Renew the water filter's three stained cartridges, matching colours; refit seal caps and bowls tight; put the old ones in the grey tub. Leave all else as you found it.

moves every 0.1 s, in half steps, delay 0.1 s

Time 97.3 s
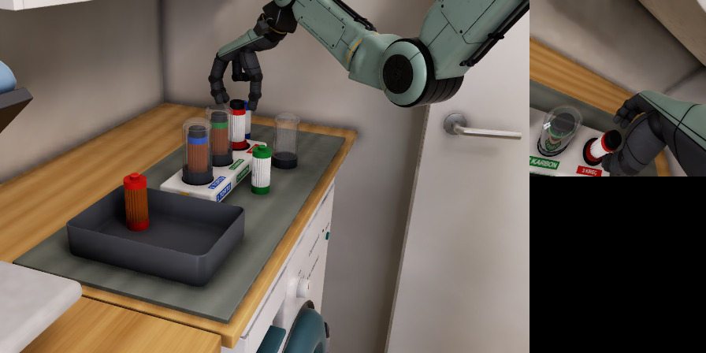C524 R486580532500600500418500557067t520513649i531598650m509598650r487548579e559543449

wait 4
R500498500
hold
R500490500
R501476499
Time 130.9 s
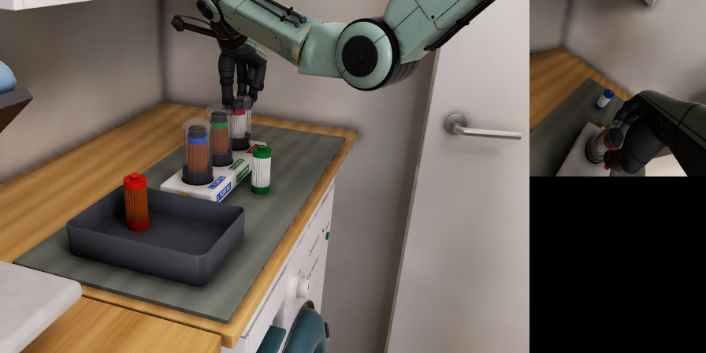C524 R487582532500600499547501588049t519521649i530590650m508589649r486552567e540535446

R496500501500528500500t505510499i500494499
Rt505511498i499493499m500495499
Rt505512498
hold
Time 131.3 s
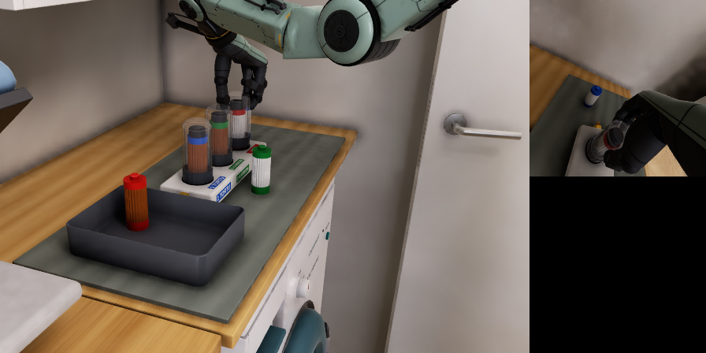C524 R487583531500600500566500575049t519522648i530590650m508590649r486552567e534528449

R499500501t505514498i499492499m500494499
hold
Rt504514498
Rm500495499
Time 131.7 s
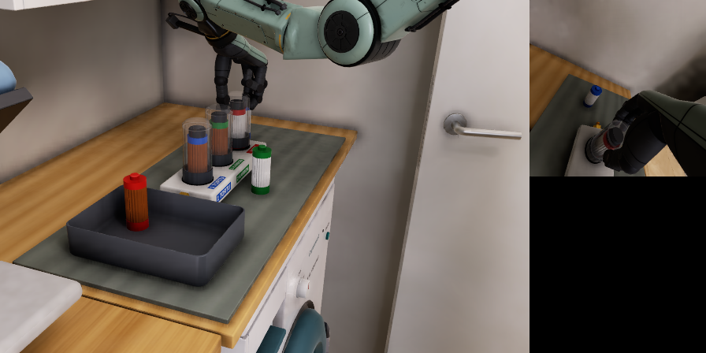C524 R487583531500600500566500575049t521522648i530590650m508589649r486552567e535529449

Rt503513498
R496500501t501506499i500496499m500498499
R494500503500498500500t501500500i500501500m501500500
R493500501500494500500t500499500m500501500
R494498500500490500500i500501500
R497500500500482500500t501499500i500501500m500501500
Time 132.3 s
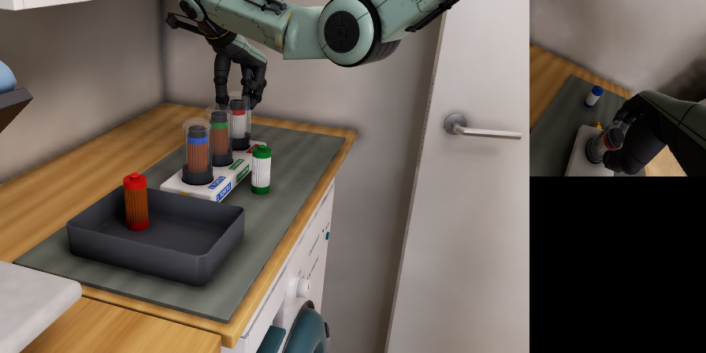C524 R486582532500600500563500578052t520520648i530591650m508591649r486552567e535529449

R497500500500472500500t501498500i500502500m500501500
R499500501500456500500t500495500i500505500m500505500r500499501
R500500500500438500500t499496500m500506500r500498506
R501500499500428500500
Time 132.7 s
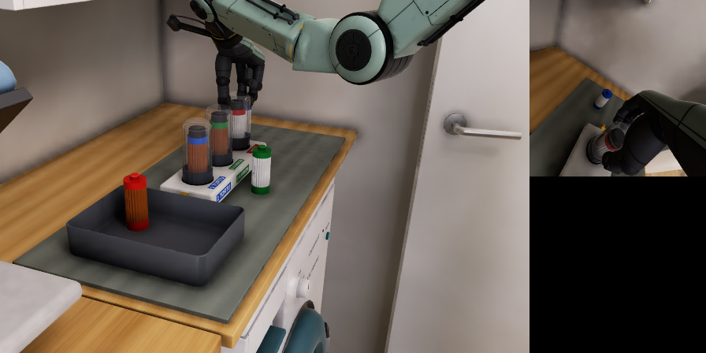C524 R486582532501600500541500591059t521517649i530595650m508595649r486551568e539534446

R503500500500428503500m500501500r500499507
R503500500500430503500r500499506
R501502501500432500500r500499505
R500502500500432500500
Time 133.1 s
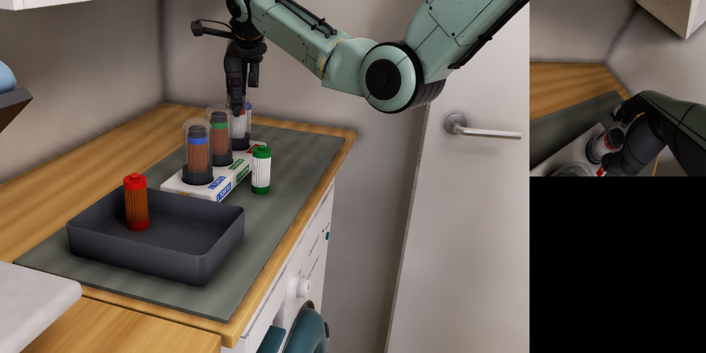C524 R486582532501600500487500599062t520515649i530596650m508597649r486549577e551543441

R500502500500432503500r500500502
R500500500500434503500
R503500500499434501500
R501500501499434501500
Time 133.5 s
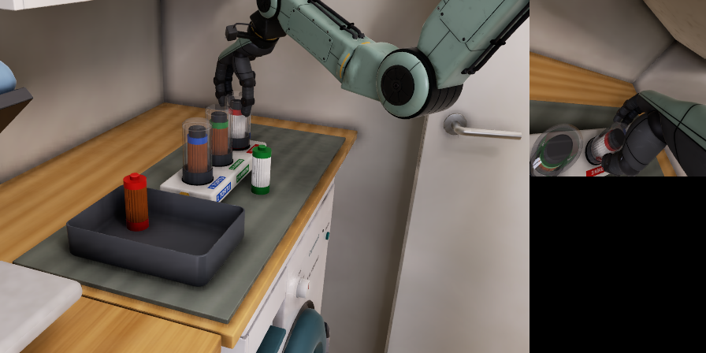C524 R486582532501600501440500580062t520515648i530596650m508597649r486548580e558546443

R501500501499434501500
R500500500499434501500
R500500500499434501500
R500500500497432500500
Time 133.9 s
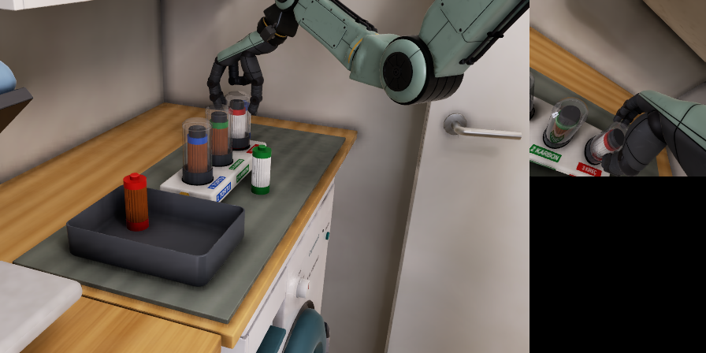C524 R486583532501600501409500541062t520515648i530596650m508597649r486549580e560542450

R501500501497428500500
R501500501497432500500
R500498500497440500500
R500498500497446500500
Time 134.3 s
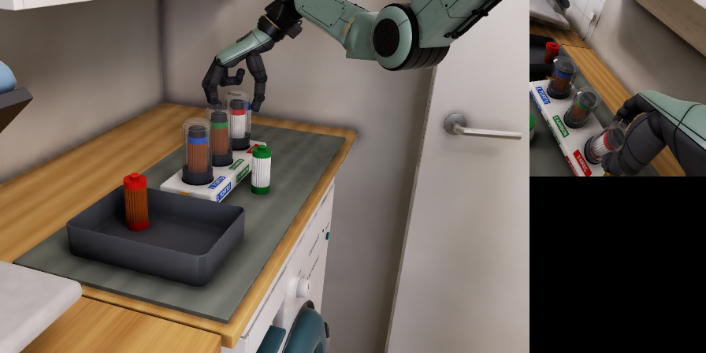C524 R486583532500600501400500491062t520515648i530596650m508597649r486549580e557533462

R501498499499450501500
R501498499499454501500
R500498500499460499500
R500498500499476499500
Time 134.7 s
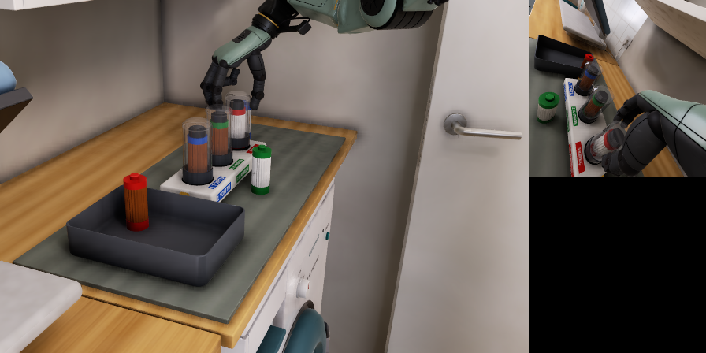C524 R486583532499600500411500455062t520515648i530596650m508597649r486549580e552519473

R500500500500492500500
hold
hold
Rt500501500i500499500
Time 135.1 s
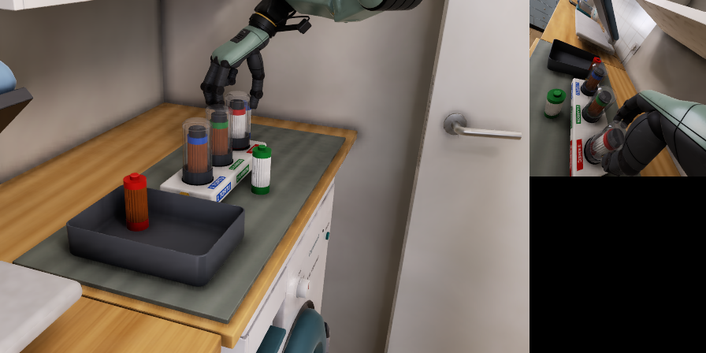C524 R486583532500600500414500449062t520515648i530596650m508597649r486549580e550512477

Rt500505500i500496500m501496500
Ri500495500
Rt500505500i500495500m500496500
Rt499499500i500496500m500496500
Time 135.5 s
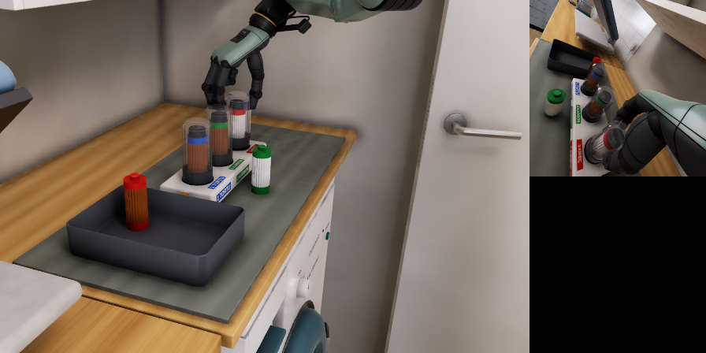C524 R486583532500600500414500449055t520519649i530592650m508593649r486549580e550512477

Rt500504500i500499500m500499500r500500499
Rt500512498i500496499m500496499r500500497
Rt501521497i500492499m500493498r500500496
Rt501522496i499491499m499492498r500500496
R499498499500512500500t501523496i499488498m499491498r500500497
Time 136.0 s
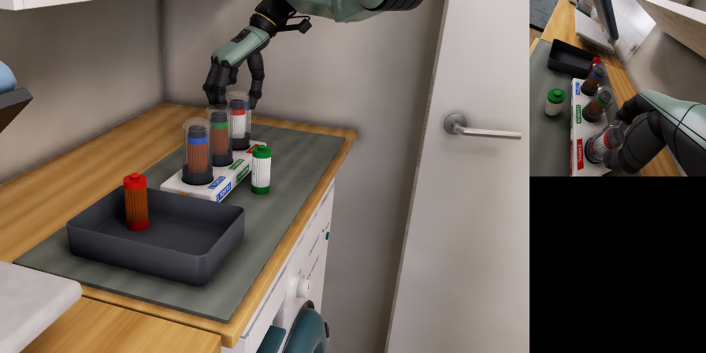C524 R486583532500600500414500449049t520521648i531590650m508589649r486549577e550512477

R497500497500528500500r500500497
R497500497500540500500t502520496i499489498m500492498r500501497
R499500499500548500500t502517497i499492499m500494499r500501497
R497500500500552500500t502514498i499494499m500496499r500501497
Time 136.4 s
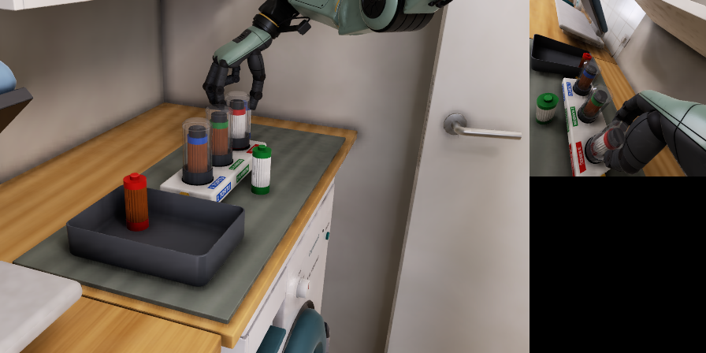C524 R487583532500600500405500470048t519522648i531589650m508588649r486549572e555525469

R497500497500558500500t502512498r500501497
R497500497501568501500t502511499i499495500m500497500r500501497
R499500499501572501500t502510499m500498500r500501498
R497500497500572500500r500501498
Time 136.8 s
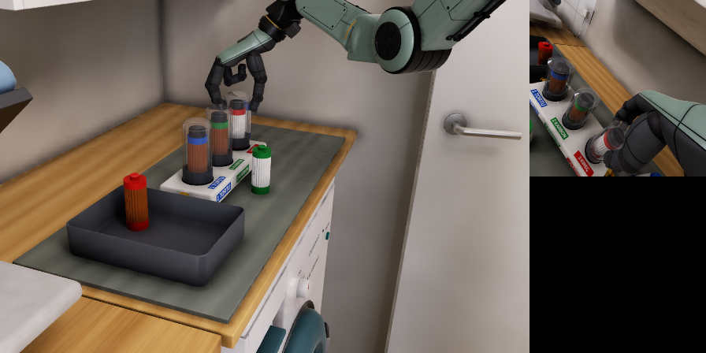C524 R487583532500600500400500509049t519521649i530589650m508589649r486550569e558535459

R496500499500570500500t502509499i500496499r500501499
R496500499501568499500t503508499
R496500499501568499500i500497499m500499499r500500501
R496500499501568499500
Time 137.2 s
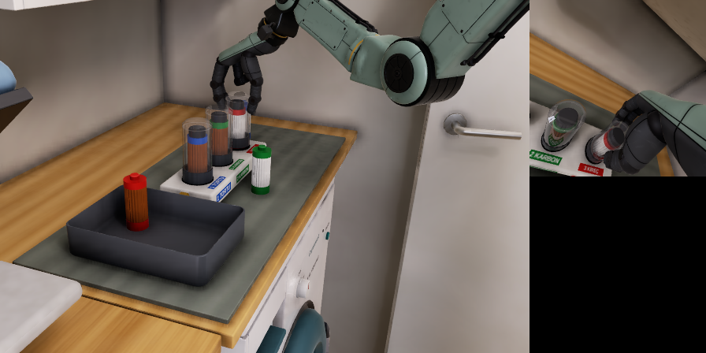C524 R487583532500600499419500558049t518520649i531589650m508589649r486552567e560544448

R496500499503568500500t504511499i499496500m500498500
R496500499503568500500t504514498i499494499m500495499
R496498499500566500500t504516498i499493499
R496500499500566500500t504514498r500500499
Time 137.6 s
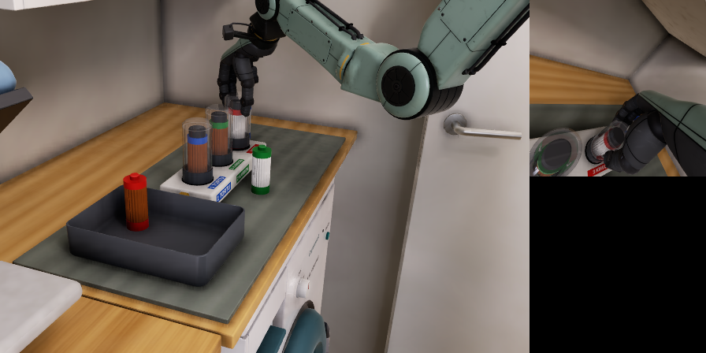C524 R487583532500600500458500591049t518521649i530589650m508589649r486552568e557546442

R494500500501568499500t504513498i499494499m500496499
R494498500500572497500t504512498
R494498500500574497500t504511499i500495499m500497500
R494498500501574499500
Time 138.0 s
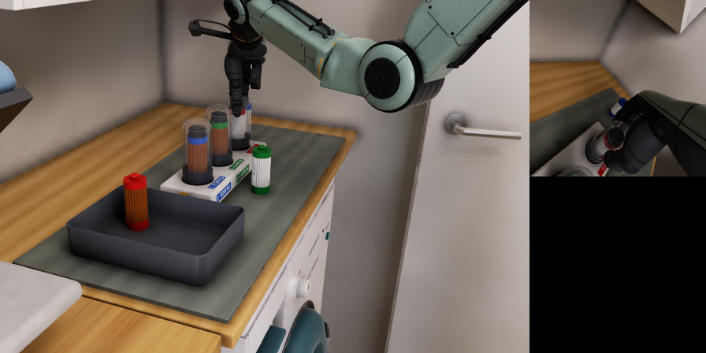C524 R487583532500600500509500600049t519521648i530589650m508589649r486552567e549542442

R494498500501574499500
R494498500499562499500t504510499
R496500501499544499500
R496500501500524500500t504509499
